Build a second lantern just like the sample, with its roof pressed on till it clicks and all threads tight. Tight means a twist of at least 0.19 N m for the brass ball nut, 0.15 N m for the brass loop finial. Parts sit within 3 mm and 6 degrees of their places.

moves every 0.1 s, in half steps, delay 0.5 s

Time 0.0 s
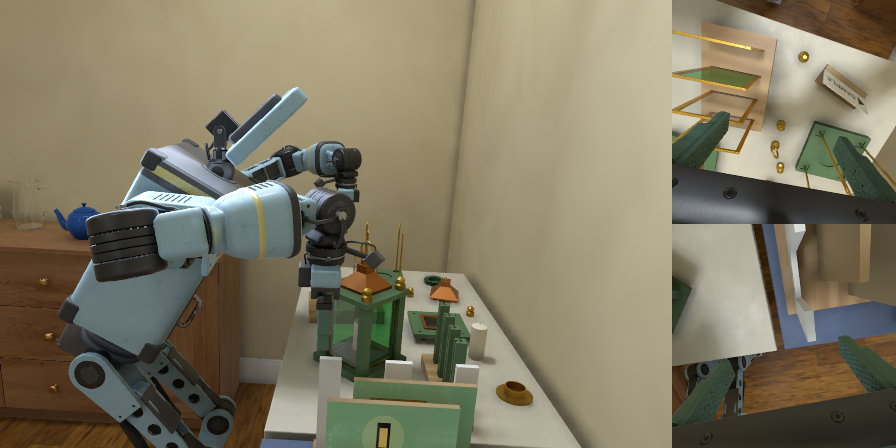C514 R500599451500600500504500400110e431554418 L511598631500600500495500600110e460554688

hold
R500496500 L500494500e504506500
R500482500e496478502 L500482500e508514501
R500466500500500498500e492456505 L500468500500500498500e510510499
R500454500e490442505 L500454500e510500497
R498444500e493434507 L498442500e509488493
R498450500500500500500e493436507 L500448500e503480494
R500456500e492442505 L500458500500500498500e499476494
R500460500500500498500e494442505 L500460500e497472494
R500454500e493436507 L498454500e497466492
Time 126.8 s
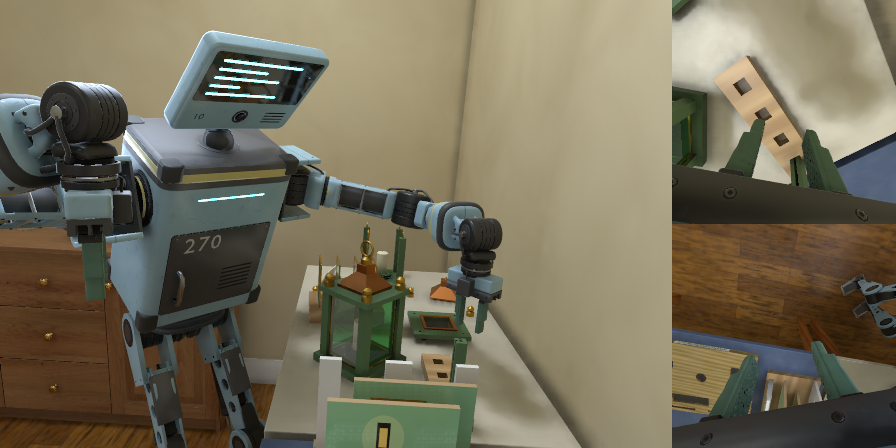C514 R428563399501600499462501592056e362542422 L582622509500600501569501427041e555570580

L464456417500558498500
L469462426500552498500
L476478440500542500500
L482496455500532500500
L490512477500518500500
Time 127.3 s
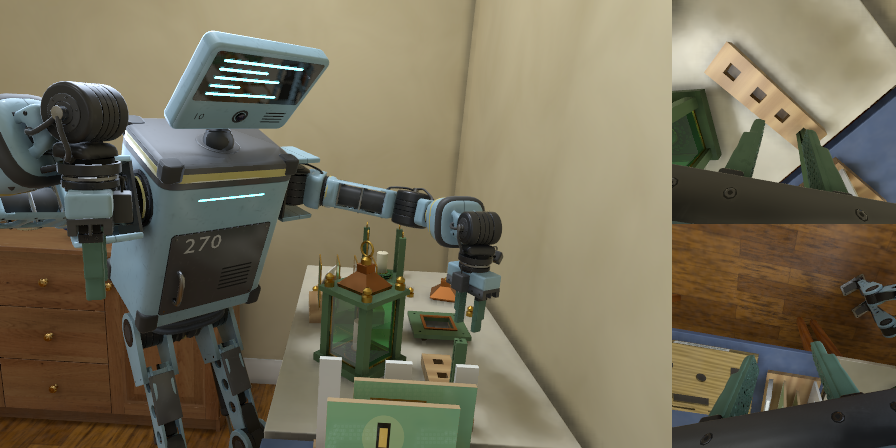C514 R428563400501600499462501592056e362542422 L576613494500600501538501408041e552565564

L497516492
L502512500
L500504500
hold
hold
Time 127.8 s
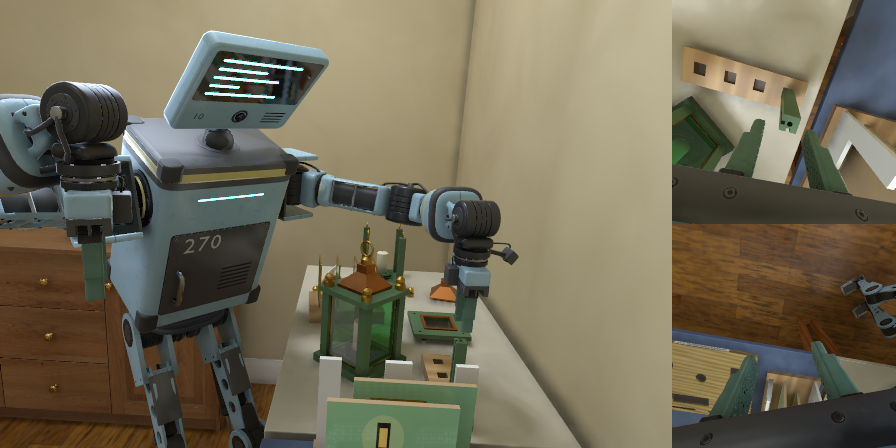C514 R428563399501600499462501592056e362542422 L569607478500600501501501400041e547561551

hold
hold
hold
L500502500
hold
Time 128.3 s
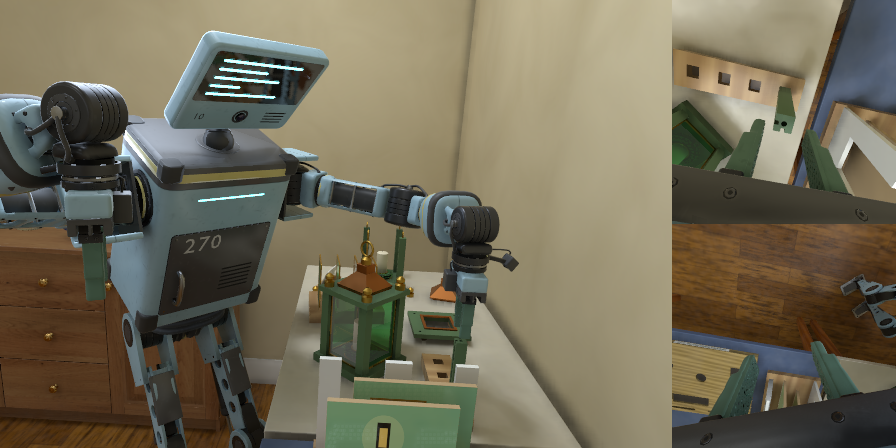C514 R428563400501600499462501592056e362542422 L569609477500600501498501400041e547562550

hold
L500502502
L500512502
L500524500
L500542500
L500554500
L500558500
L500554500
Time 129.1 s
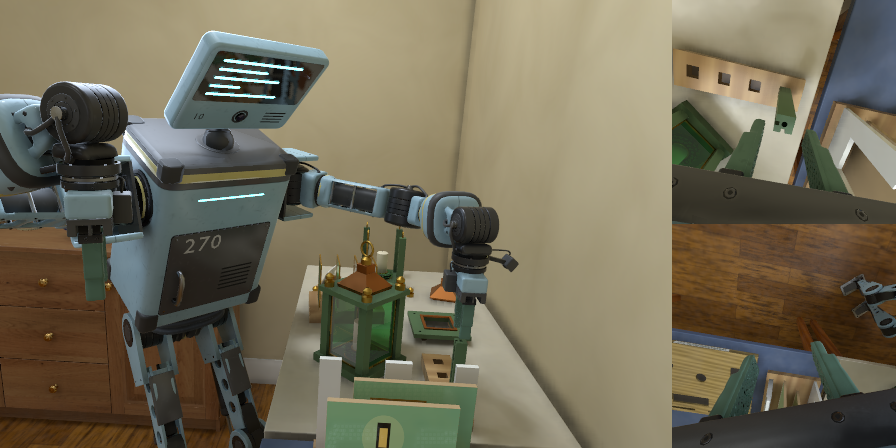C514 R428563399501600499462501592056e362542422 L569610477500600501498501400041e547562550

L500540500
L500524500
L500510498498500500500
hold
hold
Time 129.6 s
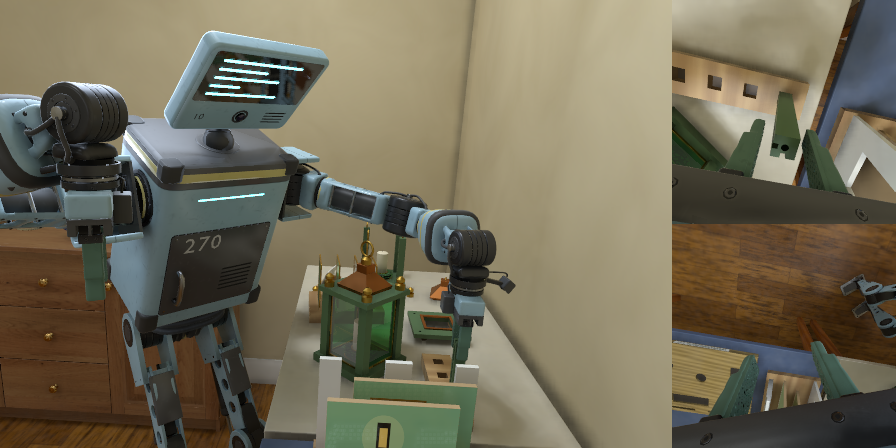C514 R428563399501600499462501592056e362542422 L569624477500600501498501400041e546569550

L500500500500500500460
hold
hold
hold
hold
